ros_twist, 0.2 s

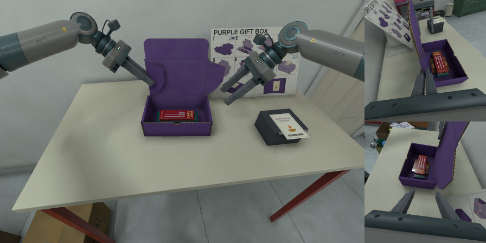R 670 -64 108, -11 61 -78, 99 17 0, 70. L 662 228 142, 10 -71 -70, -99 -14 -1, 5. Base. Head 10 45. Camera 135 14 476, 70 12 -71, 17 -99 0

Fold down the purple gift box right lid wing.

right_twist: {linear: {x: 0.216, y: 0.021, z: 0.003}, angular: {x: 0.22, y: 0.03, z: 0.00}}
right_gripper: {position: 0.070}
left_twist: {linear: {x: 0.000, y: 0.000, z: 0.000}, angular: {x: 0.00, y: 0.00, z: 0.00}}
left_gripper: {position: 0.004}
cmd_vel: {linear: {x: 0.000, y: 0.000}, angular: {z: 0.00}}
head: {pan: 0.00, tilt: 0.00}
